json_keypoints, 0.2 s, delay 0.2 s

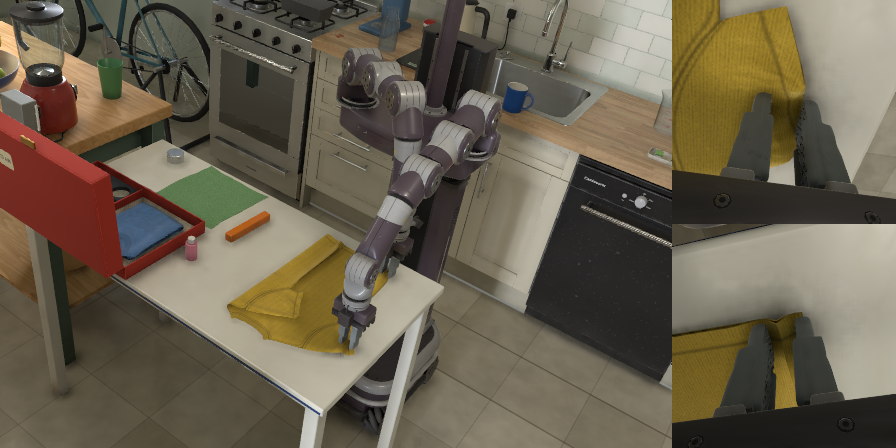R 309 144 814, 0 -1 -100, 0 100 -1, 19. L 608 222 815, 1 0 -100, -1 100 0, 21. Base. Camera 1723 818 2048, -70 -43 -58, -59 80 12
{"right": {"points": [308.9, 144.5, 934.4, 309.2, 124.3, 814.5, 309.0, 162.9, 814.2]}, "left": {"points": [607.0, 221.9, 934.6, 607.8, 242.8, 814.6, 608.0, 201.9, 814.5]}, "base": [0.0, 0.0, 0.000]}

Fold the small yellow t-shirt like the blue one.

{"right": {"points": [309.1, 140.3, 931.6, 309.2, 123.7, 811.7, 309.1, 154.7, 811.5]}, "left": {"points": [606.0, 216.9, 932.2, 606.7, 233.3, 812.3, 606.8, 201.1, 812.2]}, "base": [0.1, -0.1, 0.000]}
